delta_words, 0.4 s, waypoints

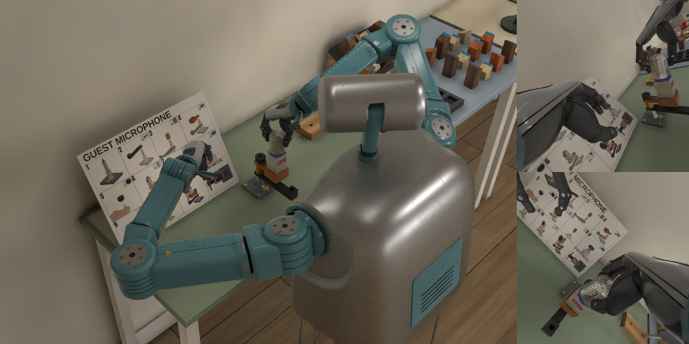R 49 1152 1376, -1 100 0, -77 -1 64, 34, tips 11 22 124, 25 72 125, 6 71 125. L -137 1156 1269, 26 89 38, 11 36 -93, 37, tips 15 -20 125, 24 -73 125, 6 -73 125. Base. Camera 1379, 0 68 73, 100 0 0

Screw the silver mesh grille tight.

R right 0 cw 1 open 1t500499500i500501500m500501500 L right 0 close 1t500500500i500501500m500500500
